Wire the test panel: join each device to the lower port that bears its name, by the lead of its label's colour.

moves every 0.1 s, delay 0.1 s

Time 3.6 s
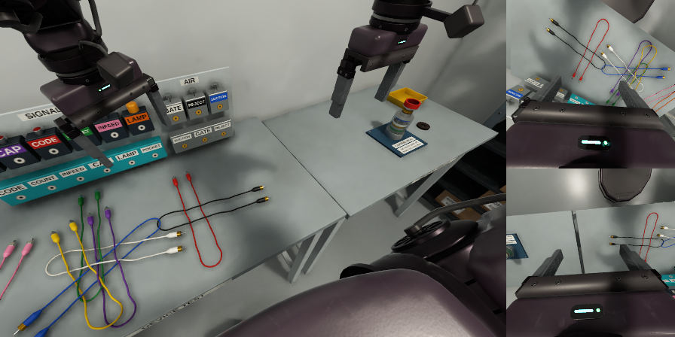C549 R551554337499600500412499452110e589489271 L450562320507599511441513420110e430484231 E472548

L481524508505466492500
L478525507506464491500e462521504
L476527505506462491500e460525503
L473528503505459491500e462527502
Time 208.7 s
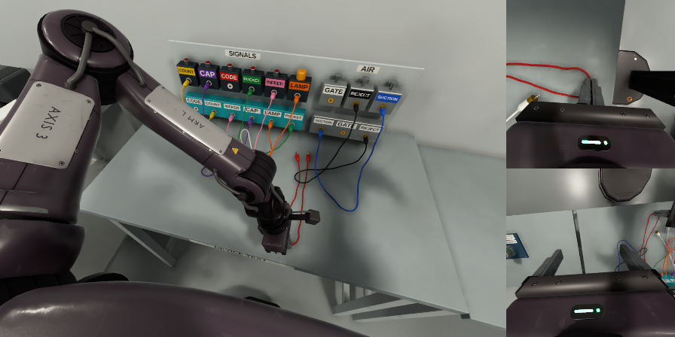C553 R612552276499600500403499524110e595488202 L525644295533594492475500403002e445533319 E514552

L498475499
L498464499500500499500
L498457498
L498453499500500499500e481472488
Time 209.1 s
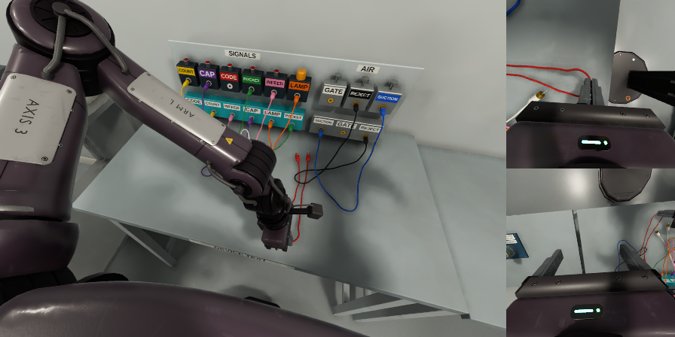C553 R612552276499600500403499524110e595488202 L525632294534594491475500403002e439524316 E514552

L498453499499500498500e481473485
L498453499499500498500
L499454499499500498500
L499456500499500497500
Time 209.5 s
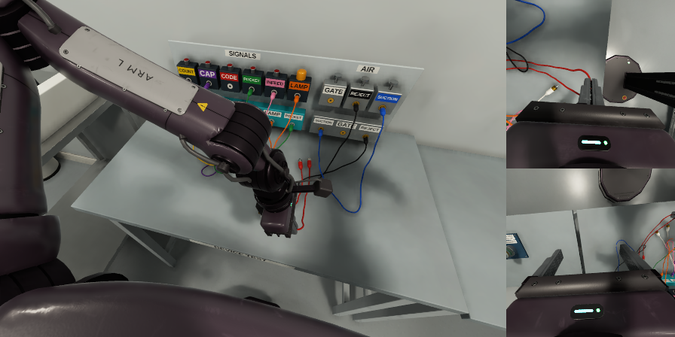C553 R612552277499600500403499524110e595488202 L524611294537593491475500403002e430513310 E514552

L499457501499500496500
L499457500499500496500
L499457500499500496500e481490485
L500458502499500495500e482492486
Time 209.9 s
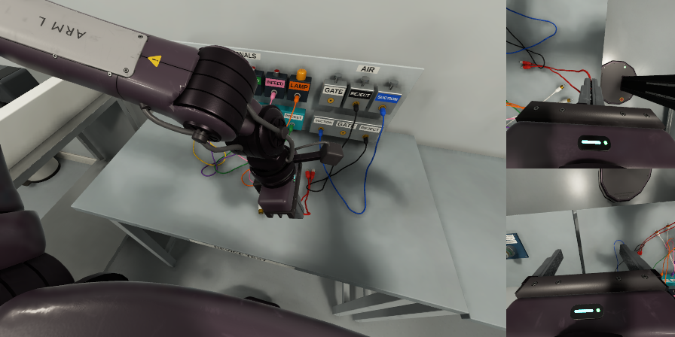C553 R612552277499600500403499524110e595488202 L524594295541590490475500403002e422510305 E514552

L501459504499500495500e483496488
L501461508498500495500e486498490
L501463510498500494500
L502467512499499494500
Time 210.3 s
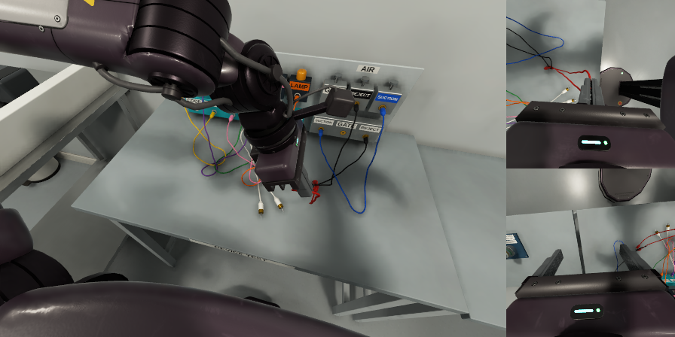C553 R612552277499600500403499524110e595488202 L525574298549586488476500403002e413508298 E514552

L503470514499499495500
L503472515499499495500
L504474516499498494500
L503478515499498495500
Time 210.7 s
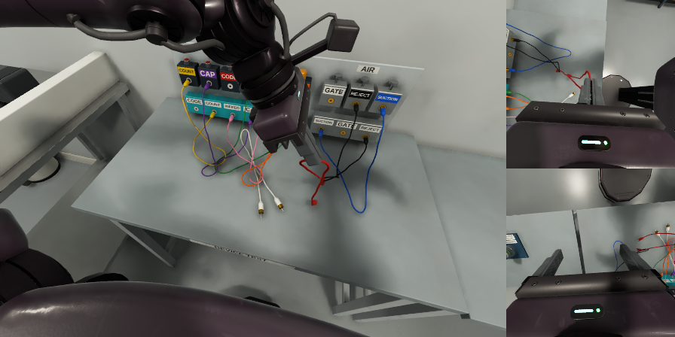C553 R612553277499600500403499524110e595488202 L527561304556582487477500403002e411508297 E514552

L502483512499499496500
L501490506
hold
L499499499
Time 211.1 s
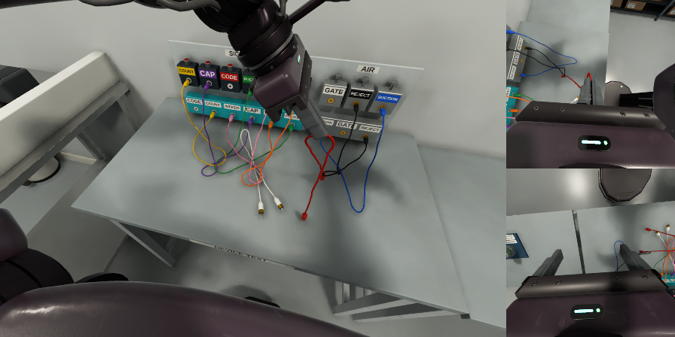C553 R612552277499600500403499524110e595488202 L528555309560579487479500402002e410509297 E514552

hold
hold
hold
hold
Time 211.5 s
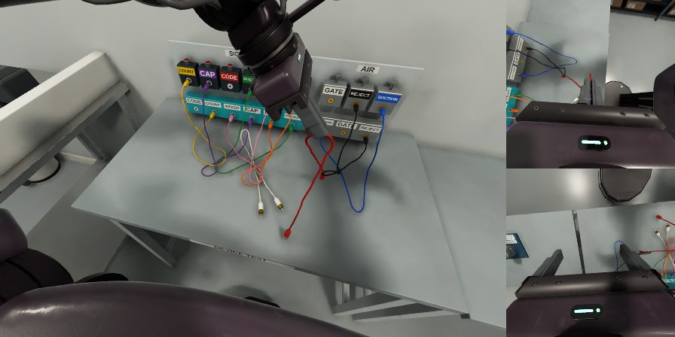C553 R612552277499600500403499524110e595488202 L528555309560579487479500402002e410509297 E514552

hold
hold
hold
hold
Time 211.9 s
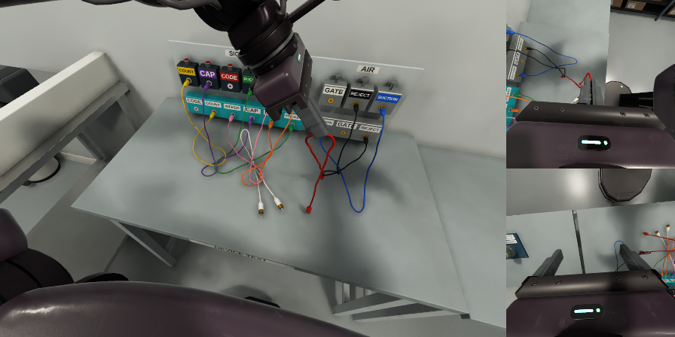C553 R612552277499600500403499524110e595488202 L528555309560579487479500402002e410509297 E514552

hold
hold
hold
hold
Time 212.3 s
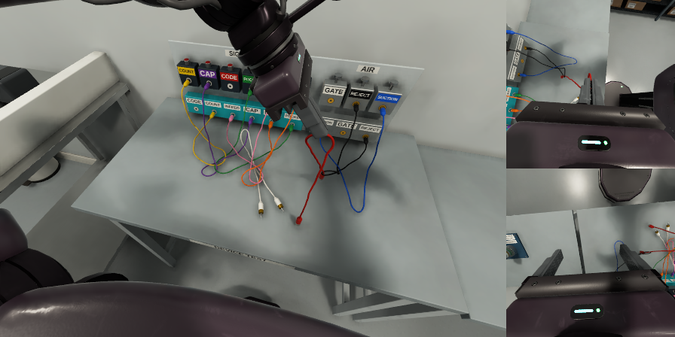C553 R612552277499600500403499524110e595488202 L528555309560579487479500402002e410509297 E514552

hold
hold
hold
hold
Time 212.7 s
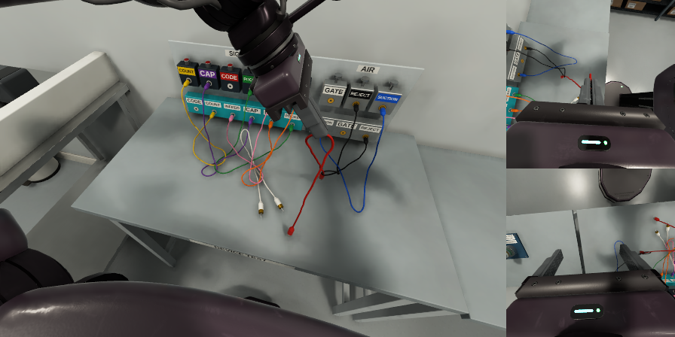C553 R612552277499600500403499524110e595488202 L528555309560579487479500402002e410509297 E514552

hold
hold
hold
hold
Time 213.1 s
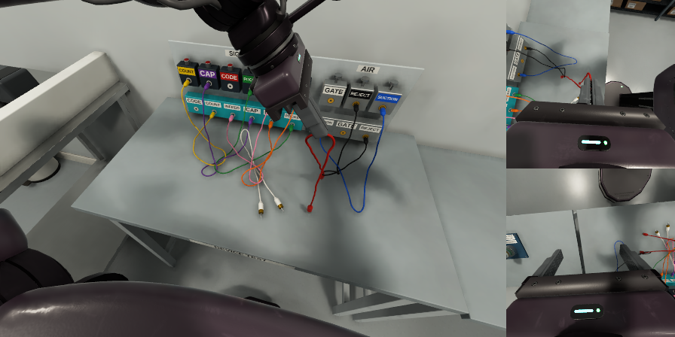C553 R612552277499600500403499524110e595488202 L528555309560579487479500402002e410509297 E514552

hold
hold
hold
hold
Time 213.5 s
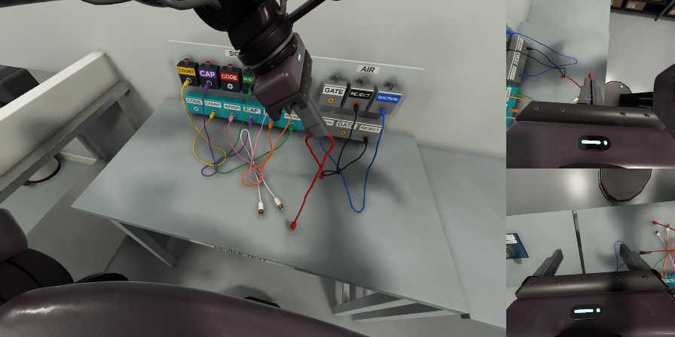C553 R612552277499600500403499524110e595488202 L528555309560579487479500402002e410509297 E514552

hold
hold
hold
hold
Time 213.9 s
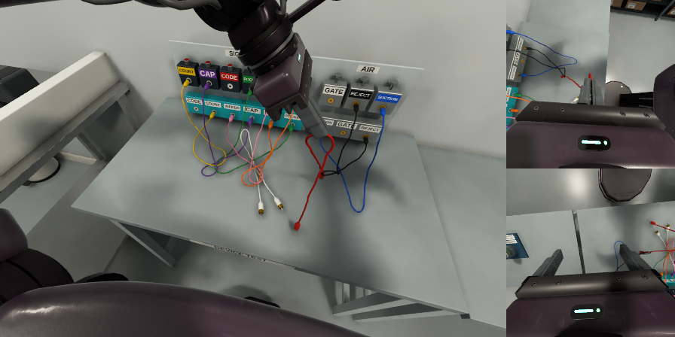C553 R612552277499600500403499524110e595488202 L528555309560579487479500402002e410509297 E514552

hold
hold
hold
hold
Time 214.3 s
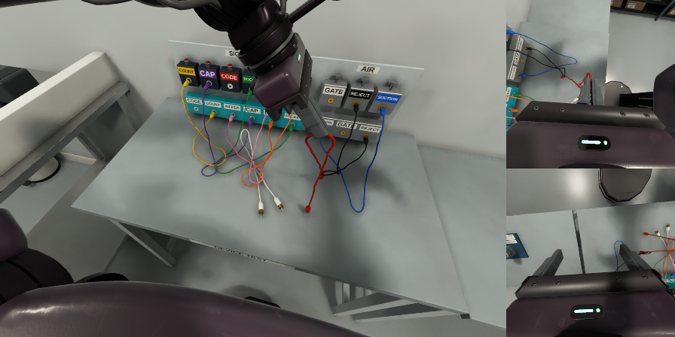C553 R612552277499600500403499524110e595488202 L528555309560579487479500402002e410509297 E514552

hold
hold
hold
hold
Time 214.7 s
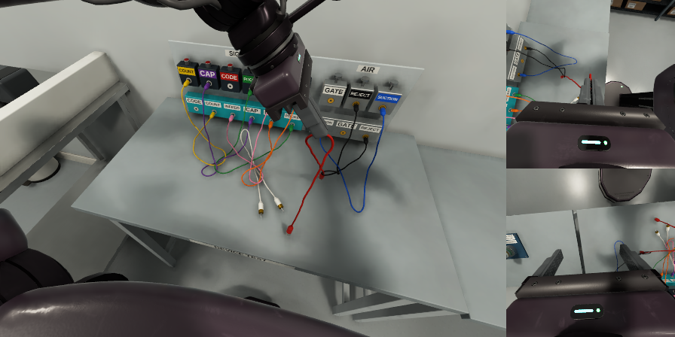C553 R612552277499600500403499524110e595488202 L528555309560579487479500402002e410509297 E514552

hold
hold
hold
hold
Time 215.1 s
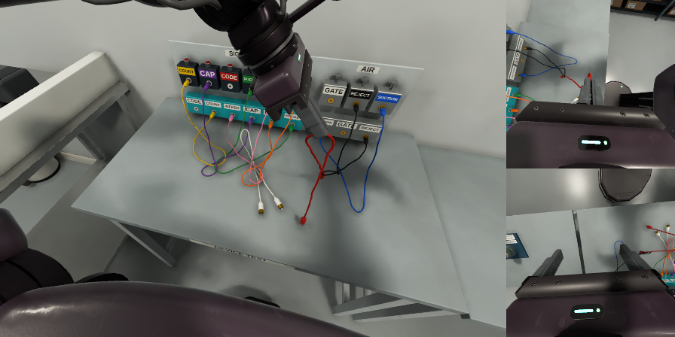C553 R612552277499600500403499524110e595488202 L528555309560579487479500402002e410509297 E514552

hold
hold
L498489502500500499500
L497479505500500498500
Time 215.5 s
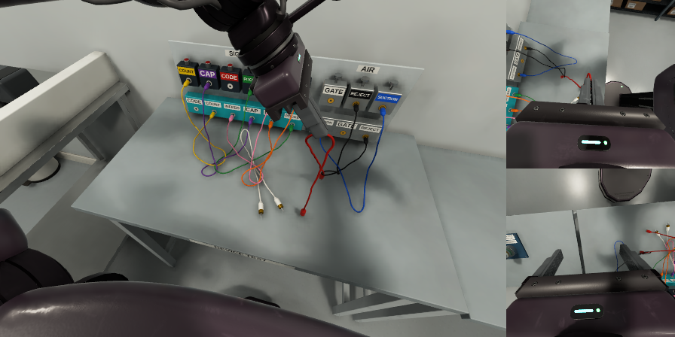C553 R612552277499600500403499524110e595488202 L528554309560579487479500402002e410508297 E514552

L495474506499500498500
L495471507499500498500e500492493
L496470508500500498500
L496471508500500498500
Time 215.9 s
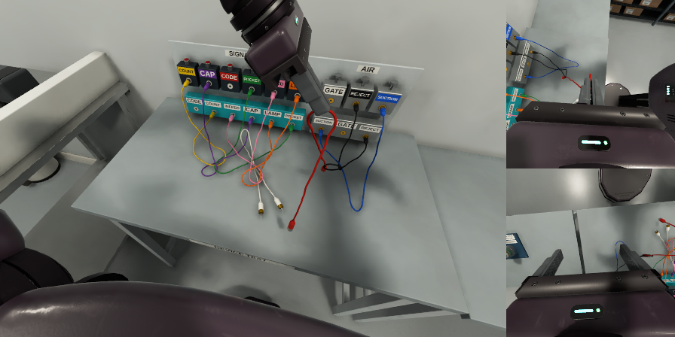C553 R612552277499600500403499524110e595488202 L526542313563577486479500402002e410506294 E514552

L496471507500500498500
L496471507500500498500
L496475506
L496479505500500498500
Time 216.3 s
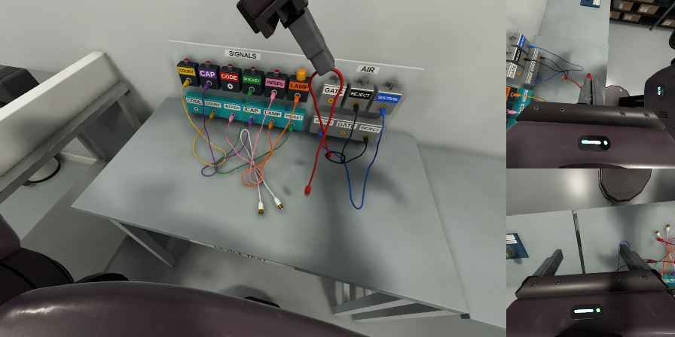C553 R612553277499600500403499524110e595488202 L525531316564575486479500402002e411504292 E514552

L497488502
hold
hold
hold
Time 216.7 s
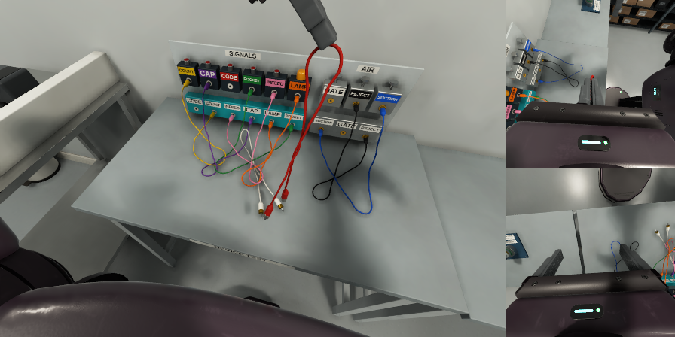C553 R612553277499600500403499524110e595488202 L524526317566574486479500402001e411502292 E514552

hold
hold
hold
L499500499
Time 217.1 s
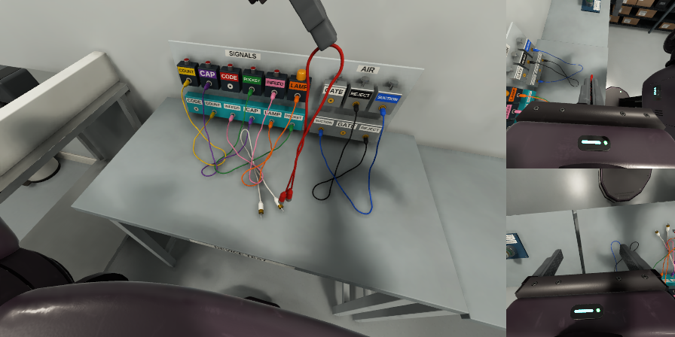C553 R612553277499600500403499524110e595488202 L524526317566574486479500402001e411502292 E514552

hold
hold
hold
hold
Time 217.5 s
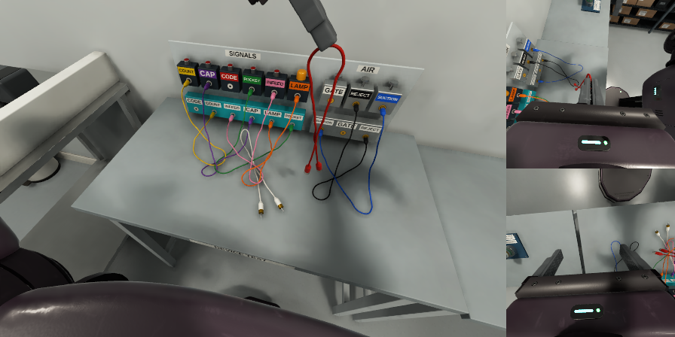C553 R612553277499600500403499524110e595488202 L524526318566574486479500402001e411502292 E514552

hold
B500502500
B500510500
B500522500
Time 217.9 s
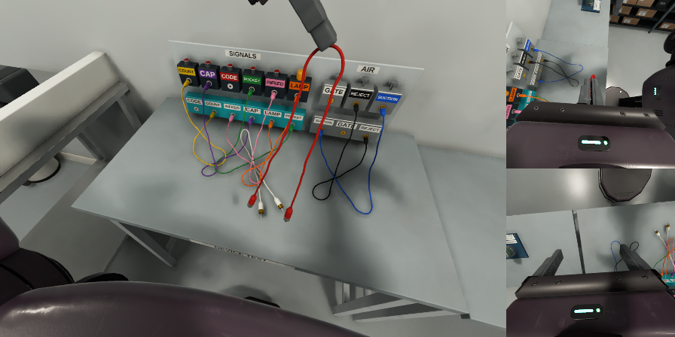C553 R612553277499600500403499524110e594488203 L524526318566574486479500402001e410502292 E514552

B501535500
B501545500
B501552500
B501557501
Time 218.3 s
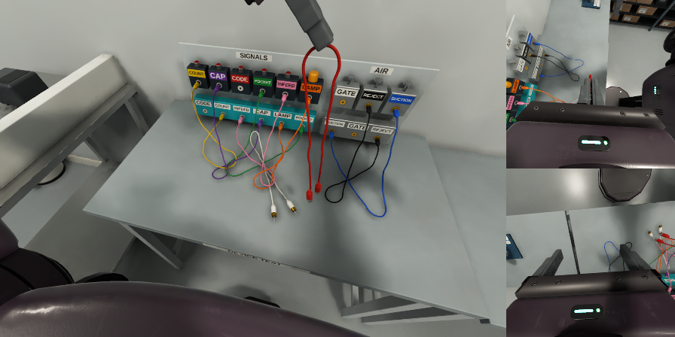C553 R610552277499600500403499523110e591488203 L523526318566574486479500402001e406503292 E514552

B501559501
B501557500
B501554500
B501549500
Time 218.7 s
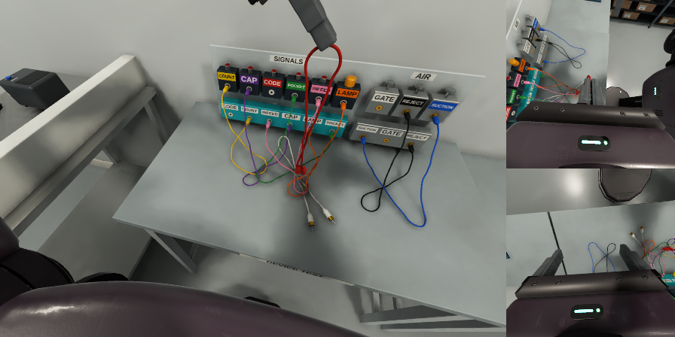C553 R612552276499600500403499524110e593488203 L525526318566574486479500402001e409502292 E514552

B500541500
B500531500
B500519500
B501507500
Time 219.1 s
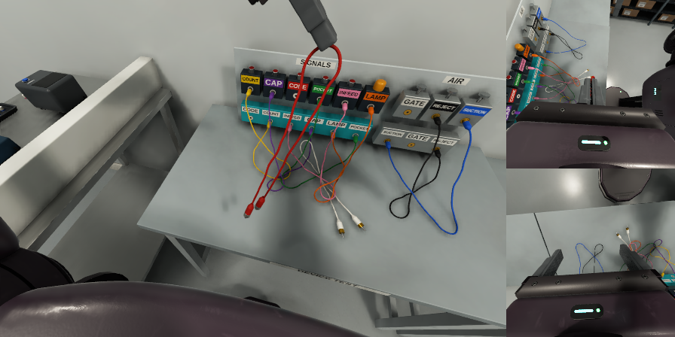C553 R612552276500600500403500524110e597488202 L525526317566574486479500402001e413502291 E514552

hold
hold
hold
hold
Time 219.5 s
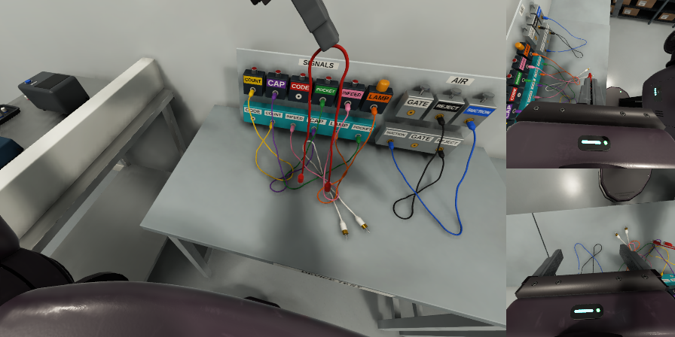C553 R612553277499600500403499524110e594488202 L525526317565574486479500402001e410502292 E514552

hold
hold
hold
hold
